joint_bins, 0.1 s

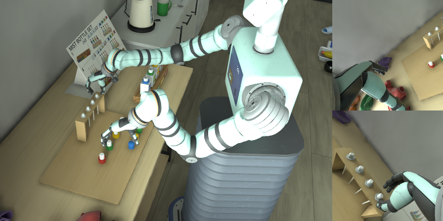R joints 41 31 -27 82 47 -87 64, 594 -227 947, 0 0 -100, 99 -12 0, 31, tips 13 17 104, 20 61 106, 5 60 105. L joints 39 -10 16 125 61 -165 62, 455 214 1103, 0 0 -100, -100 0 0, 81, tips 13 10 103, 18 -89 104, 3 -89 105. Torso joints 345. Base. Camera 390 990 1926, -7 -75 -66, -100 2 7

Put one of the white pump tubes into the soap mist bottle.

128 127 127 127 127 130 128 76 128 129 128 128 127 128 128 126 128 128 128 128 128 128 128 128 255 128 128 128 128 128 128 128 128 128 128 128 128 128
